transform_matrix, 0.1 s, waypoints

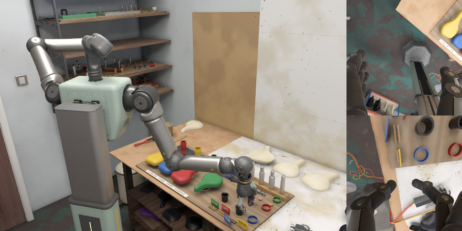R 21 -719 155, 12 -8 -99, 84 -53 14, 27, tips 0 -24 145, 23 102 129, 0 21 146, -23 102 129. L 451 262 537, 0 0 -100, 0 -100 0, 126, tips 0 76 145, 23 -74 147, 0 -74 147, -23 -74 147. Base. Camera -1139 -769 1059, 88 29 -36, 29 -95 -5
right matrix: 0.533 0.838 0.116 0.021 0.846 -0.526 -0.084 -0.719 -0.009 0.143 -0.990 0.155; gripper: 0.027; thumb: 0.000 -0.024 0.145; index: 0.023 0.102 0.129; middle: 0.000 0.021 0.146; ring: -0.023 0.102 0.129
left matrix: 1.000 0.000 -0.002 0.451 0.000 -1.000 0.002 0.262 -0.002 -0.002 -1.000 0.537; gripper: 0.126; thumb: 0.000 0.076 0.145; index: 0.023 -0.074 0.147; middle: 0.000 -0.074 0.147; ring: -0.023 -0.074 0.147
base: 0.000 0.000 0.000

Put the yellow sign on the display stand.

right matrix: 0.541 0.835 0.105 0.026 0.841 -0.534 -0.088 -0.717 -0.017 0.135 -0.991 0.111; gripper: 0.028; middle: 0.000 0.022 0.146
left matrix: 1.000 0.000 -0.002 0.452 0.000 -1.000 0.002 0.261 -0.002 -0.002 -1.000 0.537
